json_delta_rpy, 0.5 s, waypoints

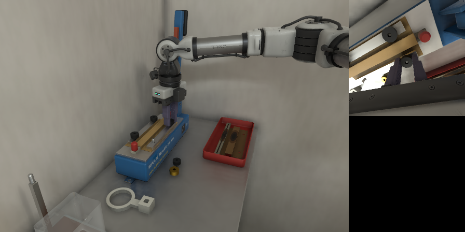R 826 -60 95, 0 0 -100, 12 -99 0, 24. Base. Camera 345 405 428, 64 -64 -43, -71 -71 0

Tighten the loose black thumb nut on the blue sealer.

{"arm": {"position": {"x": 1.9, "y": 0.3, "z": 0.0}, "rotation": {"roll": 0.0, "pitch": -0.1, "yaw": -0.4}, "grip": 0.30}}
